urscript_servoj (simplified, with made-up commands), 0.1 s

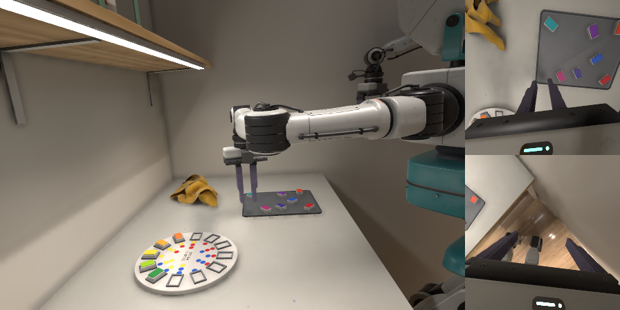R joints 152 26 -140 106 -40 71 -134, 407 -169 997, 0 0 -100, 0 -100 0, 128. L joints 87 69 -85 97 -91 92 7, 454 402 839, 0 0 -100, -36 -93 0, 28. Torso joints 270. Camera -257 863 1165, 84 -49 -21, -52 -85 -8
right: servoj([2.6534, 0.4619, -2.4411, 1.8536, -0.6900, 1.2439, -2.3419])
right: rq_move(0)
left: servoj([1.5163, 1.2030, -1.4907, 1.6874, -1.5859, 1.6055, 0.1141])
left: rq_move(199)
set_torso([0.270])

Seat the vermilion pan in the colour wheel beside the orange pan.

left: servoj([1.5059, 1.1127, -1.4793, 1.7373, -1.5923, 1.6116, 0.2100])
